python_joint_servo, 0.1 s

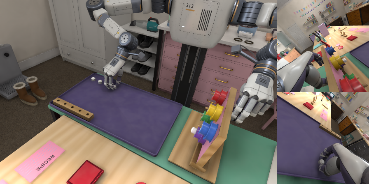R joints 69 65 -93 128 31 -77 92, 472 -266 18, 0 0 -100, 95 -31 0, 13, tips 15 34 124, 24 60 125, 6 63 125, -10 40 64, -21 39 58. L joints 111 64 -120 119 40 -43 81, 588 239 162, 28 -16 -95, -96 4 -29, 46, tips 15 -16 124, 23 -77 125, 7 -77 125, -10 -40 66, -21 -39 59. Torso joints 645. Base. Camera 1086 122 535, -73 -31 -60, -43 90 6
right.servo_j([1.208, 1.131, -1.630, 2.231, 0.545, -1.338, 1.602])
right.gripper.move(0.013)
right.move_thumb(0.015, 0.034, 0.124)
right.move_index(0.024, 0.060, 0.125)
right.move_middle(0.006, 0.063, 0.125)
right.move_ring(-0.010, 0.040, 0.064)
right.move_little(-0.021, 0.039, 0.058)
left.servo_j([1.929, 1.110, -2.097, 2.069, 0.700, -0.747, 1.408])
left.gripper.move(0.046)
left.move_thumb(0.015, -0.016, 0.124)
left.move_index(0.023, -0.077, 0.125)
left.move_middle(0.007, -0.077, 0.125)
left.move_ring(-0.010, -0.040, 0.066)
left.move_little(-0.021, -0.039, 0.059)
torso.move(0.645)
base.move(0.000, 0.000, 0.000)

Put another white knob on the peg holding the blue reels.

right.servo_j([1.207, 1.131, -1.631, 2.231, 0.544, -1.338, 1.602])
right.gripper.move(0.000)
right.move_thumb(0.016, 0.041, 0.122)
right.move_index(0.023, 0.056, 0.124)
right.move_middle(0.006, 0.059, 0.124)
right.move_ring(-0.010, 0.040, 0.061)
right.move_little(-0.020, 0.039, 0.055)
left.move_thumb(0.015, -0.015, 0.125)
